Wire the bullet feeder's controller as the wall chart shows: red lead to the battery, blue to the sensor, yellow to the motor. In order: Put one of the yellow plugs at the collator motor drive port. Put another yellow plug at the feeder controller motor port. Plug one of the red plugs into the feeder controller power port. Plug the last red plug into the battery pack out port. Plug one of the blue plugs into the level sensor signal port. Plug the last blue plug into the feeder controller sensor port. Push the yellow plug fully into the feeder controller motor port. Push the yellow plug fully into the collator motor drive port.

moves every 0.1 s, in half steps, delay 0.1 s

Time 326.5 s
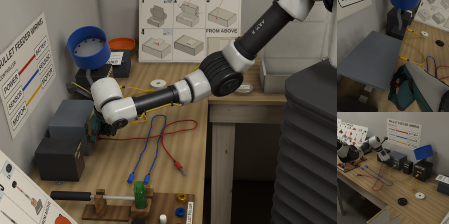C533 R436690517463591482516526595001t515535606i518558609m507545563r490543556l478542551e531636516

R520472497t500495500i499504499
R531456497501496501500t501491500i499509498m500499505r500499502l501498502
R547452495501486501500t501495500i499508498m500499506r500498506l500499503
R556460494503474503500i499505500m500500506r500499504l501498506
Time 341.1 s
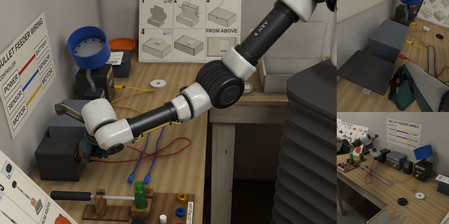C533 R434690491463591481512525596000t515536605i518558607m507545563r490543556l478542551e527632494

hold
Rt503517490i503482489
R510496498i504482489
Rt503518489i504481488
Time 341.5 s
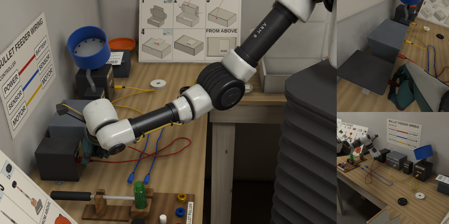C533 R434690491462591481511525596001t517536605i519558608m507545563r490543556l478542551e528634495

hold
R508498500t503517490i504483489
R506498500t501508496i502492496
R503496500t500499500i500500501
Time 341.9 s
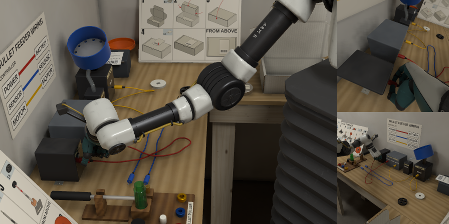C533 R435690491463591481511525596001t517535606i518557608m507545563r490543556l478542551e529634495

R503494500t500497500i500502500
R503492500t500495501i499504499
R508482500500494500500t500492500i499509499m500499504r500499502l500499501
R517468500503486500500t500494501i498509499m500499506r500498506l501498505
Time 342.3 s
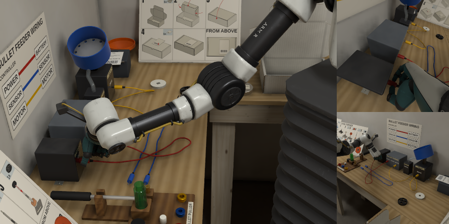C533 R435690491463591481511525596007t517531606i518561608m507545563r490543556l478542551e528634495

R530462501504478501500t500497500i499505500r500499504l500499504
R538460498504470501500m500500506r500498504l501497504
R545466499504464501500t500501500i500499500m500500506r500499505l501498503
R548474499506462503500i500499500l501499504
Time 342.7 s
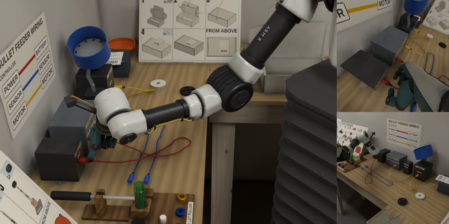C533 R441683491466591477494523597014t517527607i517568608m507544570r490540561l479539556e534639501

R552484501506462503500r500501503
R551488499506462503500r500500502
R550492501507462504500r500500501
R551494502507460504500
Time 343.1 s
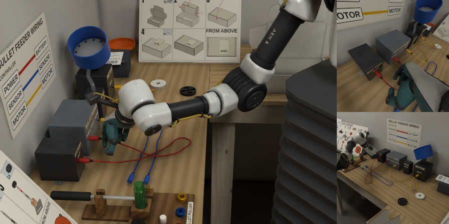C533 R451680491471592472467518593013t517527607i517567608m507544574r490540566l479539559e545645510

R551494502506462503500
R551494499506460503500
R551496499504462504500
R551496499504460504500
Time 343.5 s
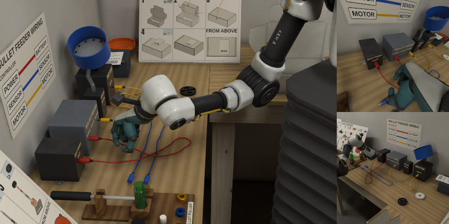C533 R461679491477592469442513581013t517528607i517567608m507544574r490540566l479539559e556649520

R550494501506462503500
R548494499507462504500
R547500498506462503500
R545506497504460504500
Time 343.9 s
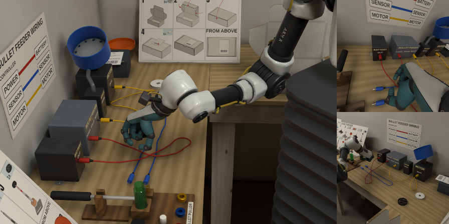C533 R472679491483593468422508562013t517528607i517567608m507544574r490540566l479539559e566648531

R538514495504460504500
R532526493504462504500
R521538490504464504500
R513552487503466506500
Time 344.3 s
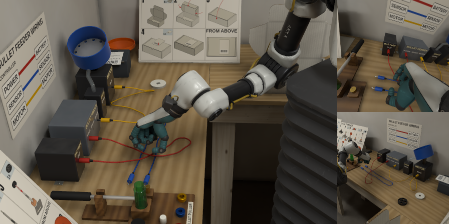C533 R479683490490594467408504539013t517528607i517567608m507544574r490540566l479539559e573646541

R503554486501470504500
R500548486501476504500
R498530490500486503500
hold
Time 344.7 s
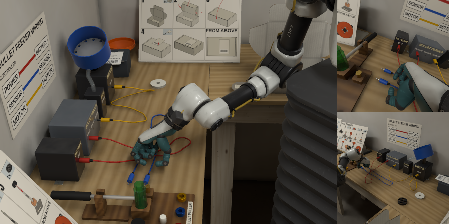C533 R480694488494594467402500520013t517528607i517567608m507544574r490540566l479539559e577646541

R501500499
hold
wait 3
R499500496
hold
